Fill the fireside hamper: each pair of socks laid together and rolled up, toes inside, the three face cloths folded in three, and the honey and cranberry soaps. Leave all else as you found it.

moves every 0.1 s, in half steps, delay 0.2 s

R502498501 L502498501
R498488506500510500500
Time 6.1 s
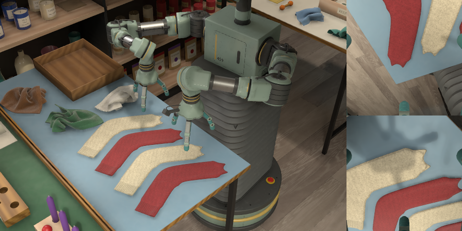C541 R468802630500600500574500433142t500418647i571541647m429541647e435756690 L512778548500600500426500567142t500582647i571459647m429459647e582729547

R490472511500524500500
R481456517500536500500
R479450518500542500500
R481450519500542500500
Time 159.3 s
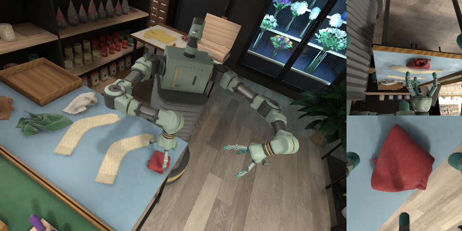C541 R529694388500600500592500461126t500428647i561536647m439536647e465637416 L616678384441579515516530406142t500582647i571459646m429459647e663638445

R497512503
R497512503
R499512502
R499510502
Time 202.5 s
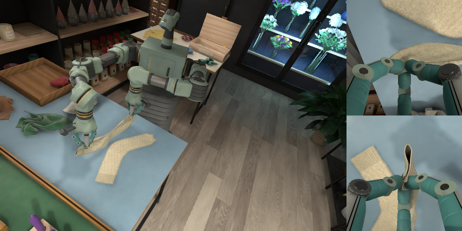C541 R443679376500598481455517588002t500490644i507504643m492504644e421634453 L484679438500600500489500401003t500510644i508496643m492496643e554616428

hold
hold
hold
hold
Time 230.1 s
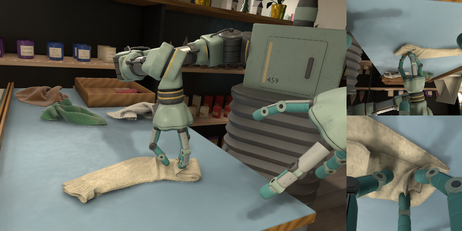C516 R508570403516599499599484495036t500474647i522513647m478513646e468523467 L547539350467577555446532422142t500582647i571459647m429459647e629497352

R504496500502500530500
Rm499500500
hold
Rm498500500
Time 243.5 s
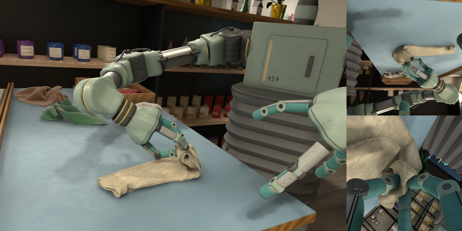C516 R510562404586550513549413507007t500487645i509506644m492506644e469524466 L547539350467577555446532422142t500582647i571459647m429459647e629497352

R490502499497492508500
R490504499497492510500
R490502499497492510500
R492504499499490510500
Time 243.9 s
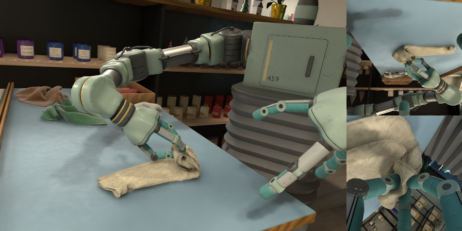C516 R508563403583554517553416511007t500487645i509506644m492506644e470522463 L547539350467577555446532422142t500582647i571459647m429459647e629497352

R492502499499492508500
R492504497497492512500
R494504500495492516500
R496504498493490520500
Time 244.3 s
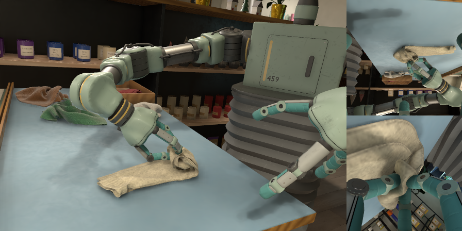C516 R506565403578559521557419514007t500487645i509506644m492506644e470519460 L547539350467577555446532422142t500582647i571459647m429459647e629497352

R496504500493490520500
R494504498493492520500
R494504500495492520500
R494504500495494518500
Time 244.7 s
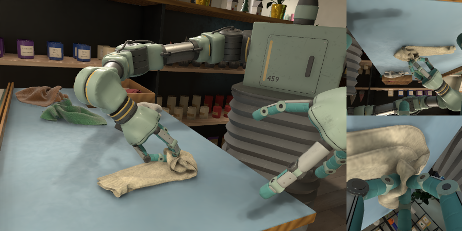C516 R504566402570568523564427521007t500487645i509506644m492506644e470517459 L547539350467577555446532422142t500582647i571459647m429459647e629497352

hold
hold
hold
hold
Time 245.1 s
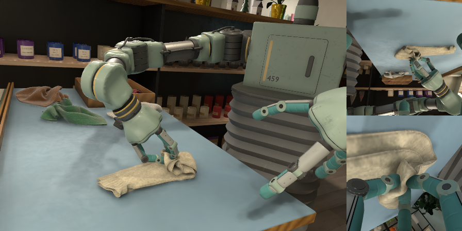C516 R503567402563575523570433525007t500486645i509506644m492505644e470515459 L547539350467577555446532422142t500582647i571459647m429459647e629497352

R502498502498500506500
R502500504495498514500
R502502506493498520500
R502502506490498523500
R500502506490498523500
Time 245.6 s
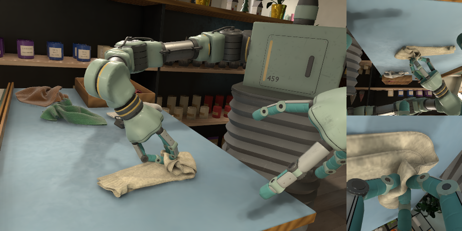C516 R502568402559578522573437527007t500486645i509506644m492505644e470515459 L547539350467577555446532422142t500582647i571459647m429459647e629497352

R500502506490496523500
R500502504493498520500
hold
Rt500509496
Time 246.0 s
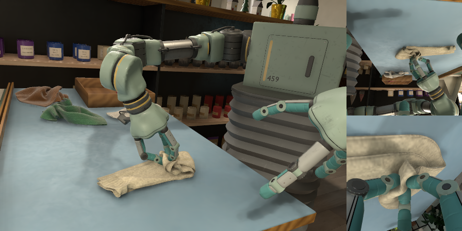C516 R502569403547587518581450531006t500486645i509506644m492505644e468513462 L547539350467577555446532422142t500582647i571459647m429459647e629497352

R502498502
hold
Ri492495496
R502498502498500506500t500507497i494496497m507495496
R500498502495500514500t500502499i500499500m500499499
R498498500490500521500t500496501i506503502m493503502
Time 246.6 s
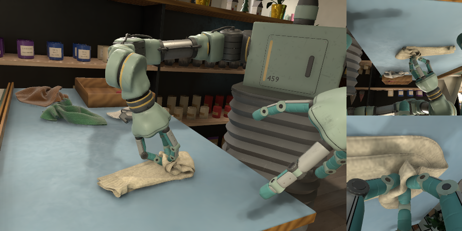C516 R502569403544588517582453532006t500486646i509506644m492505644e468513463 L547539350467577555446532422142t500582647i571459647m429459647e629497352

R498496500490500525500t500497501i506502503m494503503
R500498500490500527500t500490500i513506502m487507502
R500496502490500527500t500490500i512506502m488507501
R502498502488500527500t500493500i509505501m493504500
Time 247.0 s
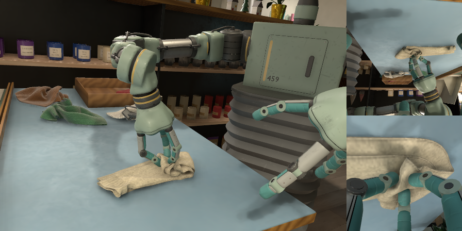C516 R501569402532594512588466534017t500482647i514508646m486508646e467511464 L547539350467577555446532422142t500582647i571459647m429459647e629497352

R502498502488500529500t500499500i502501500m498501500
R504498502488500529500t500496500i504502500m496502500
R504496500488500531500
R504496502488500533500i503502500
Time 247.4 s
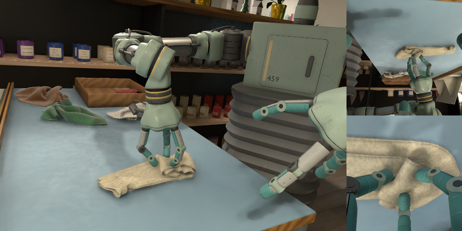C516 R500570402515599505592484536035t500474647i523513647m478513646e467509465 L547539350467577555446532422142t500582647i571459647m429459647e629497352

R504496502488500533500m497501500
R504496502490500525500m498501500
hold
R502498502498500506500m498501501
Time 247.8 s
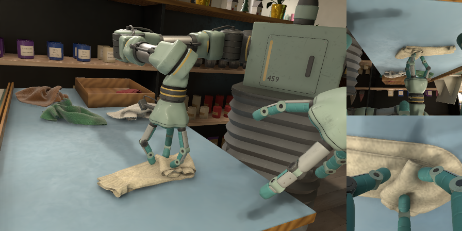C516 R500570402494600498593506536043t500470647i526515647m475515646e467507464 L547539350467577555446532422142t500582647i571459647m429459647e629497352

hold
hold
R500494500t500499500
R500478500t500498500i502501500m498501500
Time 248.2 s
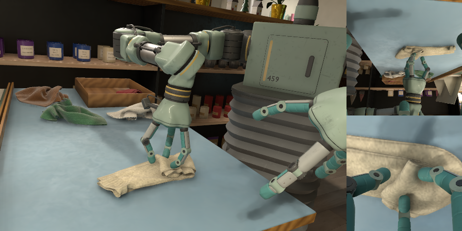C516 R500569402490599496593511536044t500470647i526515647m473516647e467506463 L547539350467577555446532422142t500582647i571459647m429459647e629497352

R502460500t500498500m497501500
R502446502m498501500
R506444504t500496500i503502500m497501500
R519454509500504506500t500490500i509505500m492505500
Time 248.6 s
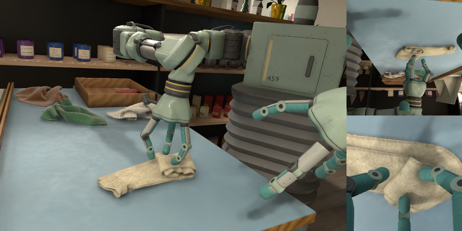C516 R500565402490599496593511536048t500469647i527516647m471516647e467504463 L547539350467577555446532422142t500582647i571459647m429459647e629497352

R539466517497510512500
R555474520497514516500
R559476522495516516500
R557476522495516516500t500499500
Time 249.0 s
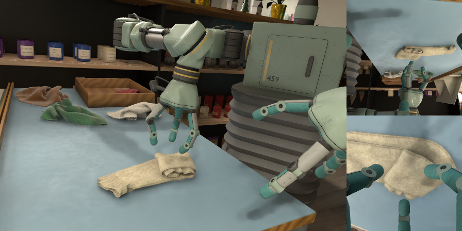C516 R504558404486599495593515532065t500459647i535520647m465520647e467499462 L547539350467577555446532422142t500582647i571459647m429459647e629497352

R553478522495514514500
R537484515497508510500
hold
hold
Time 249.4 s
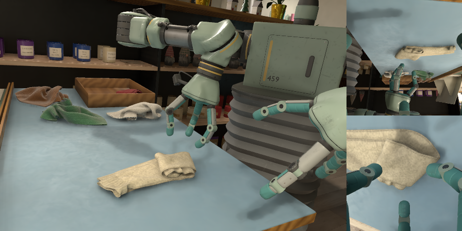C516 R513554407476597494594525523068t500458647i536521647m463521647e471496454 L547539350467577555446532422142t500582647i571459647m429459647e629497352

hold
R512508507499502512500t500498500i502501500m499501500
R523520512496504526500
R533528514493504536500e551484425
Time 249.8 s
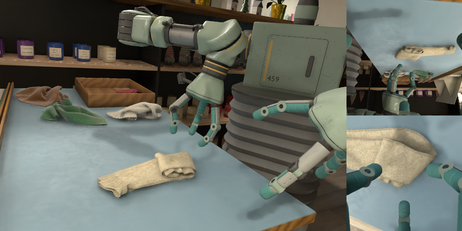C516 R514554408475597494594526522068t500458647i536521647m463521647e472495452 L547539350467577555446532422142t500582647i571459647m429459647e629497352

R533528514491504535500e562476422
R531528514491504535500e574470417
R527526514494504534500e576474421
R517518509494502524500e558484444
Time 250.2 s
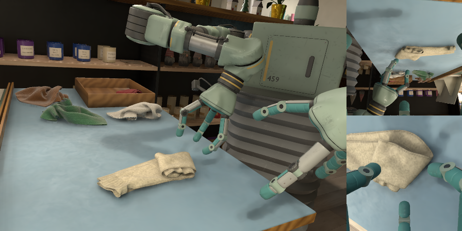C516 R519559410455589491587545518071t500456647i538522647m463522647e480492441 L547539350467577555446532422142t500582647i571459647m429459647e629497352

Re526496476
hold
hold
hold
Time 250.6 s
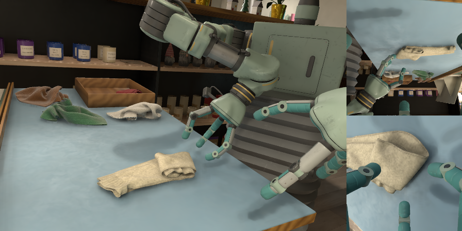C516 R522561411444582489580557516071t500456647i538522647m463522647e491488430 L547539350466577555446532422142t500582647i571459647m429459647e629497352

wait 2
R500500502
R500504504500500502500
R498508504
R498510502500500504500
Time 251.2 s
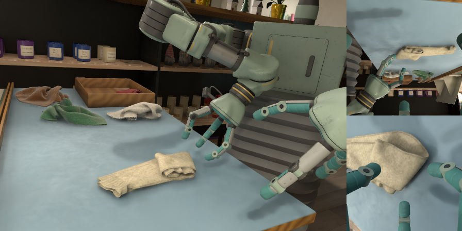C516 R521562411444582489581557516071t500456647i538522647m463522647e491488430 L547539350467577555446532422142t500582647i571459647m429459647e629497352

R498512500e502500496
R500512502
R498510502500500502500
R498510502
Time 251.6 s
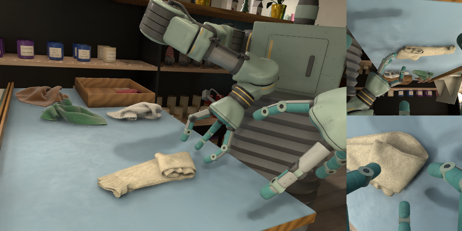C516 R521564411443581489580558516071t500456647i538522647m463522647e492489429 L547539350467577555446532422142t500582647i571459647m429459647e629497352

R498512502498500504500
R498512502e506504494
R500512502e511500493
R498510502500500502500
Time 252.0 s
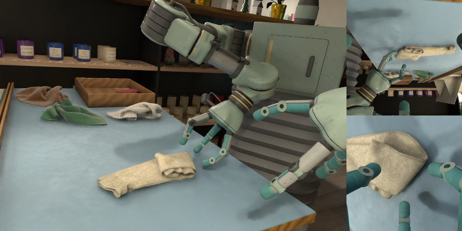C516 R520566411442580489579559516071t500456647i538522647m463522647e492490428 L547539350467577555446532422142t500582647i571459647m429459647e629497352

R498510502500500502500
R498510502
R500508502500500502500
hold
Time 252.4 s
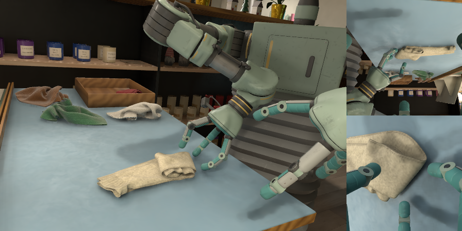C516 R520569411440579489578561515071t500456647i538522647m463522647e494490427 L547539350467577555446532422142t500582647i571459647m429459647e629497352

hold
hold
R492498501500500494500
R484498499501500490500
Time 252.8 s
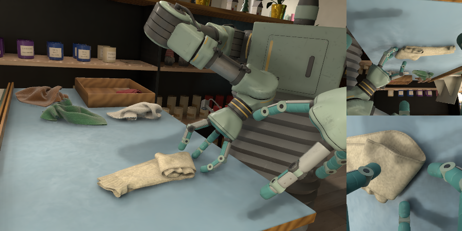C516 R520570411439579489577562515071t500456647i538522647m463522647e495491426 L547539350467577555446532422142t500582647i571459647m429459647e629497352

R478500498501500486500
R478500498501500486500t500504500i496498500m504497500
R482500499501498488500t500505500i495497500
R486500499501500490500t500502500i499499500m501499500
